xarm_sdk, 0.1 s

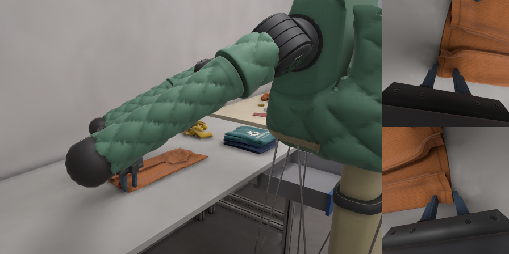R 797 279 814, -7 -6 -100, 6 100 -7, 37. L 648 289 817, 6 -7 -100, -7 -100 7, 37. Base. Camera -353 1113 1473, 61 -73 -31, -77 -64 0
right.set_servo_cartesian([796.6, 278.9, 814.4, -176.2, -3.7, 176.3])
right.set_gripper_position(284)
left.set_servo_cartesian([648.4, 289.0, 816.7, 176.2, -3.8, -4.0])
left.set_gripper_position(286)
base.move(0.0, 0.0, 0.0)

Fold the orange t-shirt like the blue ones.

right.set_servo_cartesian([796.5, 273.1, 811.2, -175.6, -3.7, 176.2])
right.set_gripper_position(230)
left.set_servo_cartesian([647.9, 284.0, 813.9, 175.6, -3.8, -4.0])
left.set_gripper_position(232)
